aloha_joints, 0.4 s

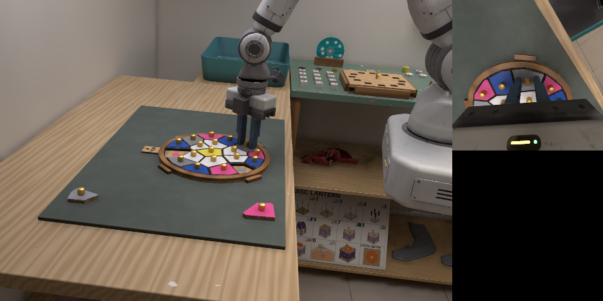R joints -10 32 124 0 24 125, 480 71 34, -1 0 -100, -90 43 0, 24. Torso joints 511. Camera 269 1085 447, 23 -89 -39, -96 -28 7
[-0.170, 0.557, 2.170, -0.008, 0.421, 2.187, 0.22, 0.511]

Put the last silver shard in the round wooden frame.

[-0.179, 0.508, 2.165, -0.008, 0.466, 2.171, 0.22, 0.511]
